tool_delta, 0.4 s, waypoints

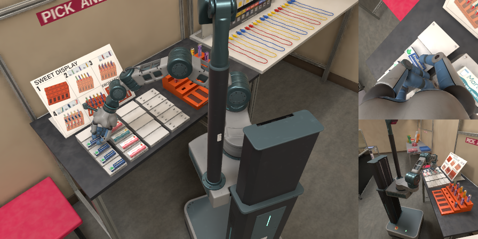R -428 971 859, -49 83 -27, 57 54 62, 0, tips 0 23 127, 17 0 159, 0 -18 94, -19 0 160. Base. Camera 1875, -4 71 70, 100 6 0

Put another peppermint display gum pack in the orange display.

R505483474500500500501t500505494i482500491m500495500r518500491 B500500500
